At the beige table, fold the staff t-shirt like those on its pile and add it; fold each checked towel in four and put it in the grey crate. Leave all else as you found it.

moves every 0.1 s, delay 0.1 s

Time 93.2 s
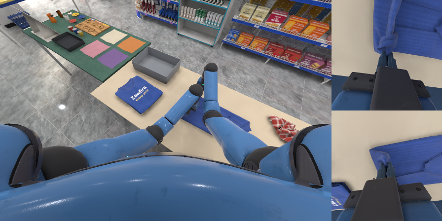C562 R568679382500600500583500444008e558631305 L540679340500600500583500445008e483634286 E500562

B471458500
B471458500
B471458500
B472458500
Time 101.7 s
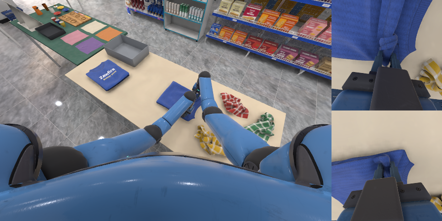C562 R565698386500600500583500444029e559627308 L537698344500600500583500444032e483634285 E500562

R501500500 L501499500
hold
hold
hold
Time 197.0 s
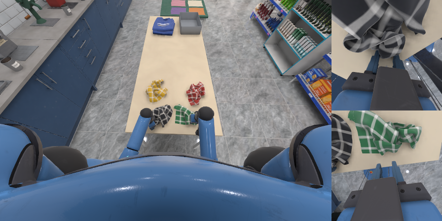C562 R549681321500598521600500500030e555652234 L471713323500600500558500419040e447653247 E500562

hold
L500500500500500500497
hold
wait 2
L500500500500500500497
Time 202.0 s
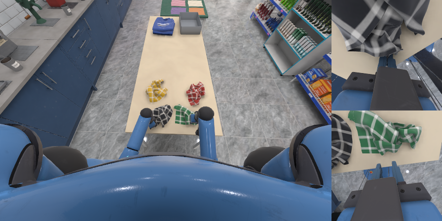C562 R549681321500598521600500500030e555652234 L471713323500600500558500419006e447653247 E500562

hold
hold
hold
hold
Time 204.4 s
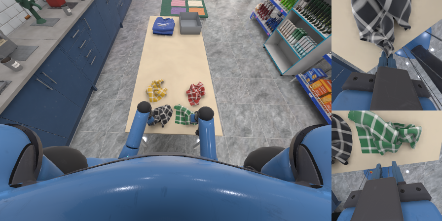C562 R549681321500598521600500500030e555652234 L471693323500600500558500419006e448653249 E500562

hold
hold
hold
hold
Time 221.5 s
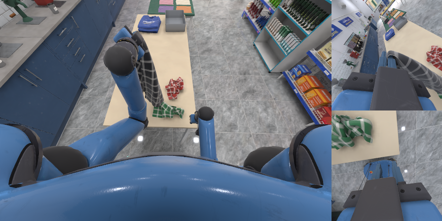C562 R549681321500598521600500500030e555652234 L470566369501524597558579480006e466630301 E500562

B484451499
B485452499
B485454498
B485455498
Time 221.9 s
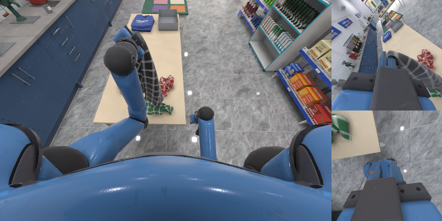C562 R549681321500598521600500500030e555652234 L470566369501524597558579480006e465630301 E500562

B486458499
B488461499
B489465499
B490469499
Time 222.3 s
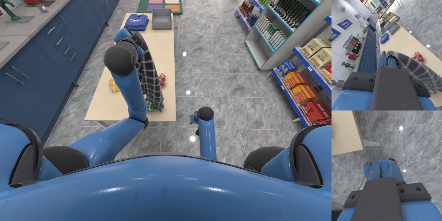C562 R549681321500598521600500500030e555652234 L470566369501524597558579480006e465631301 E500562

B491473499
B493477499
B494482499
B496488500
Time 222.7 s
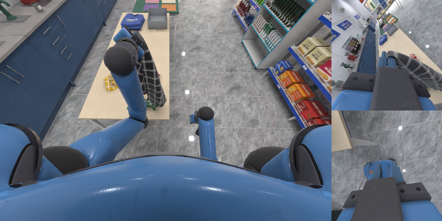C562 R549681321500598521600500500030e555652234 L470566369501524597558579480006e465631301 E500562

B497493500
hold
B500497503
B501493508
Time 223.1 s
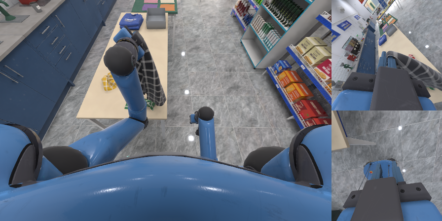C562 R549681321500598521600500500030e555652234 L470566369501524597558579480006e465631301 E500562

B500489514
B500485519
B500480523
B500475528
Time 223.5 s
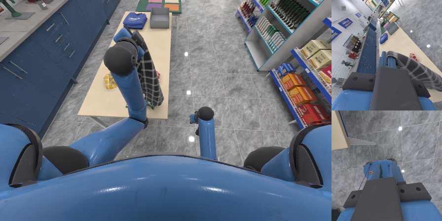C563 R549681321500598521600500500030e556652234 L470566369501524597559578480006e466630301 E500562

B500472534
B501469539
B502465543
B502461547
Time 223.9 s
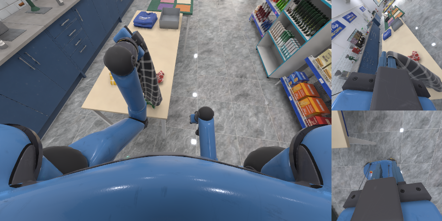C562 R549681321500598521600500500030e555652234 L470566369501524597559579480006e466631301 E500562

B501458551
B501455554
B502452558
B503449562
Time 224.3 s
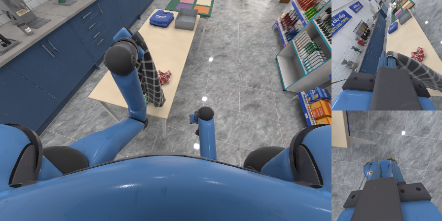C562 R549681321500598521600500500030e555652234 L470566369501524597559579480006e466630301 E500562

B503447564
B503446566
B503444569
B503442570
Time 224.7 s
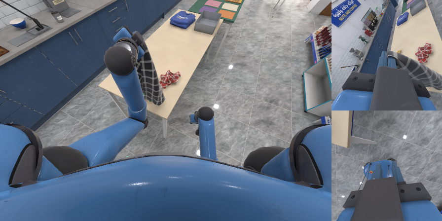C562 R549681321500598521600500500030e555652234 L470566369501524597558579480006e466631301 E500562

B503441572
B503440573
B503440573
B504440573
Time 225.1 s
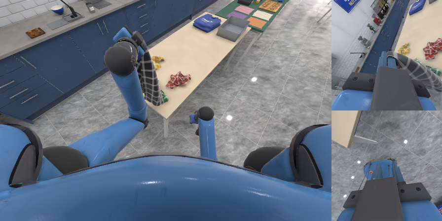C562 R549681321500598521600500500030e555652235 L470566369501524597559579480006e466631301 E500562

B504440573
B503440573
B503441571
B503442570
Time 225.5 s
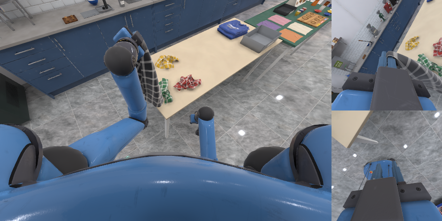C562 R549681321500598521600500500030e555652234 L470566369501524597558579480006e465630301 E500562

B503444568
B503446566
B503448563
B502450561
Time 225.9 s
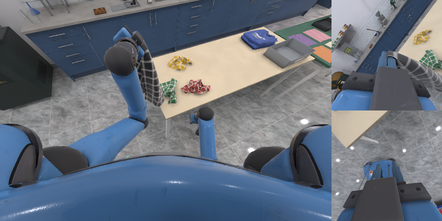C562 R549681321500598521600500500030e555652235 L470566369501524597558579480006e465631301 E500562

B502452558
B502455554
B502459550
B501462547
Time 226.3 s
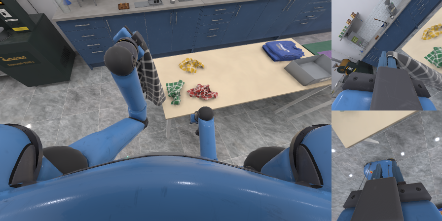C562 R549681321500598521600500500030e555652234 L470566369501524597558579480006e465631301 E500562

B501465543
B501469538
B500473533
B500477528
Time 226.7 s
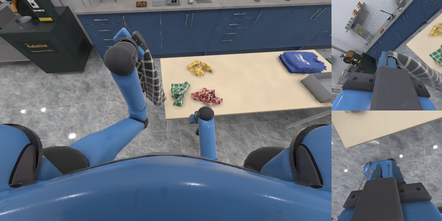C562 R549681321500598521600500500030e555652234 L470566369501524597558579480006e465630301 E500562

B500482523
B500486518
B500489512
B500493507
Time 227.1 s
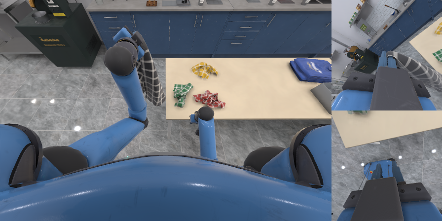C562 R549681321500598521600500500030e555652234 L470566369501524597558579480006e465631301 E500562

hold
B500498500
B501494500
B502490500
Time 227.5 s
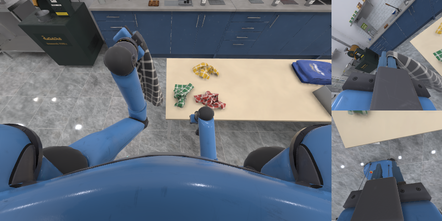C562 R549681321500598521600500500030e555652234 L470566369501524597559579480006e466630301 E500562

B502486500
B502482500
B503478500
B503474500
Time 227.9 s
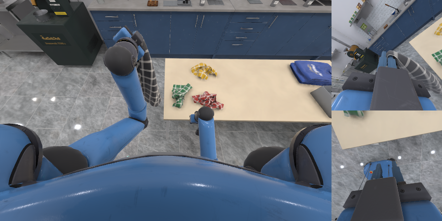C562 R549681321500598521600500500030e556652234 L470566369501524597559578480006e466630301 E500562

B504471500
B504468500
B505464500
B505461500
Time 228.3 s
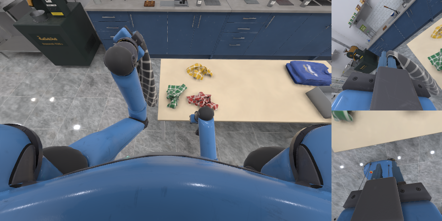C562 R549681321500598521600500500030e556652234 L470566369501524597559578480006e466631301 E500562

B506458500
B506455500
B506451500
B506449500
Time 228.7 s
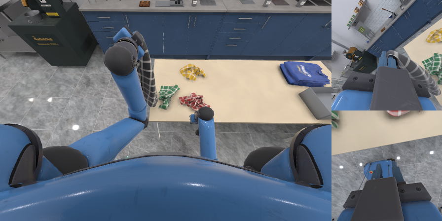C562 R549681321500598521600500500030e555652234 L470566369501524597559579480006e466630301 E500562

B507447500
B508444500
B508442500
B508441500
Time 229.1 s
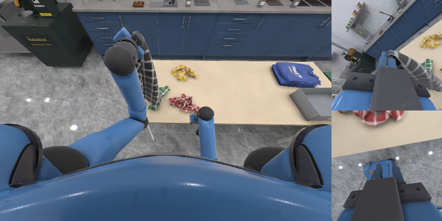C562 R549681321500598521600500500030e555652234 L470566369501524597559579480006e466631301 E500562

B508439500
B508437501
B508436501
B509434500
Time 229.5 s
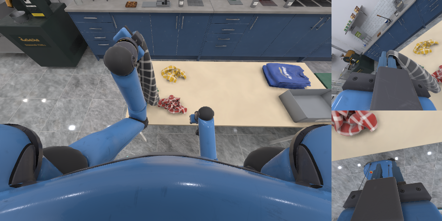C562 R549681321500598521600500500030e555652234 L470566369501524597559579480006e466631301 E500562

B509433500
B509433500
B509433500
B509433500
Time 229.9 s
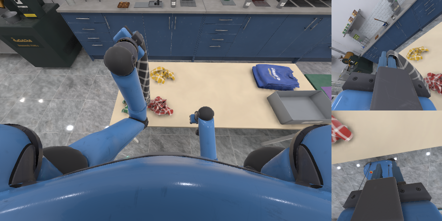C562 R549681321500598521600500500030e555652234 L470566369501524597558579480006e465631301 E500562

B509433500
B509433500
B509433500
B508434500
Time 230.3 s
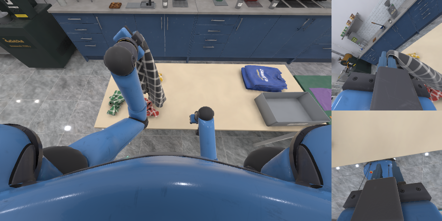C562 R549681321500598521600500500030e555652234 L470566369501524597559579480006e466631301 E500562

B508435500
B509437500
B509438500
B508439501
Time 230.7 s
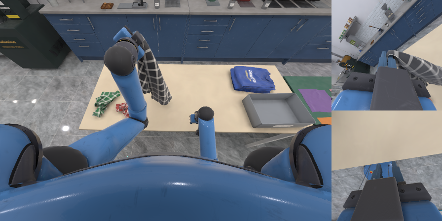C562 R549681321500598521600500500030e555652234 L470566369501524597558579480006e465631301 E500562

B507441501
B507443500
B507445500
B507447500
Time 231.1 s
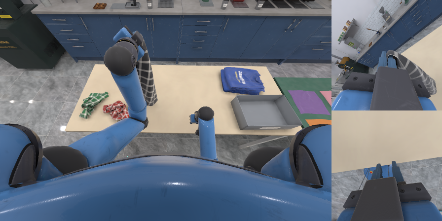C563 R549681321500598521600500500030e555652234 L470566369501524597558579480006e465631301 E500562

B507450500
B507453500
B506456500
B505458500
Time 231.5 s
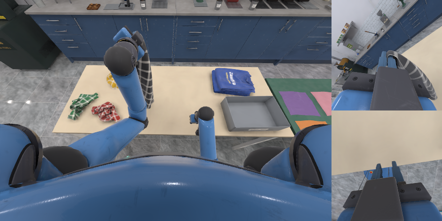C562 R549681321500598521600500500030e555652234 L470566369501524597558579480006e465630301 E500562

L499499499 B505461500
B505465500
B504469500
B504472500
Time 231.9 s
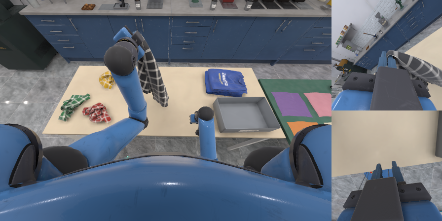C562 R549681321500598521600500500030e555652234 L470566369501524597558579480006e465630301 E500562

B503475500
B503479500
B502484500
B502487500
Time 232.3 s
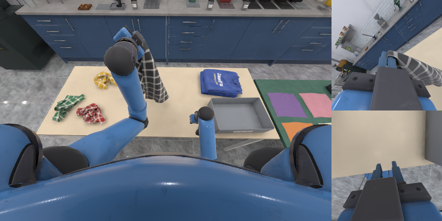C563 R549681321500598521600500500030e555652234 L470566369501524597558579480006e465630301 E500562

B501491500
B501495500
hold
hold
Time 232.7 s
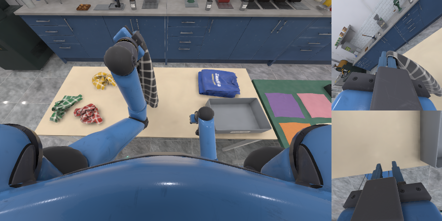C562 R549681321500598521600500500030e555652234 L470566369501524597558579480006e465630301 E500562

hold
hold
hold
hold
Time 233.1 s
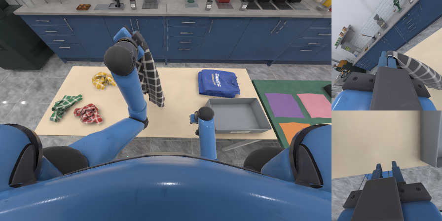C562 R549681321500598521600500500030e555652234 L470566369501524597559578480006e466630301 E500562

hold
hold
hold
hold
